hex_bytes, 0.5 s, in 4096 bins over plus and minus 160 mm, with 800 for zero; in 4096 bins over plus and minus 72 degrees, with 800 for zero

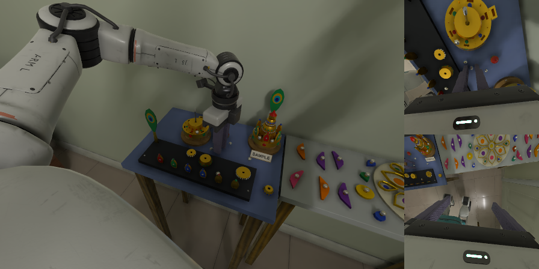R 345 74 70, 0 100 0, 78 0 -62, 128. L 58 432 409, 0 100 0, 60 0 80, 20. Base. Head 38 43. Camera 436, 0 68 73, 100 0 0

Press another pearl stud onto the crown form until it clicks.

8008008008008008000008047FF82E800800800FFB800800800800800
